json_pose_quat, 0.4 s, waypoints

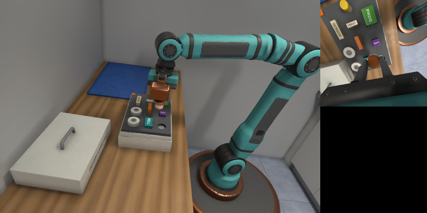R 457 168 1009, 1 -1 -100, -99 -14 0, 33. Base. Camera 322 850 1442, 16 -82 -55, -96 -26 12
{"arm": {"position": [0.457, 0.168, 1.009], "rotation": [0.002, 0.756, -0.655, 0.005], "gripper": 0.033}, "base": [0.000, 0.000, 0.000]}

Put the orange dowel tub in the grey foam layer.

{"arm": {"position": [0.428, 0.208, 0.985], "rotation": [0.000, 0.756, -0.655, 0.001], "gripper": 0.027}}
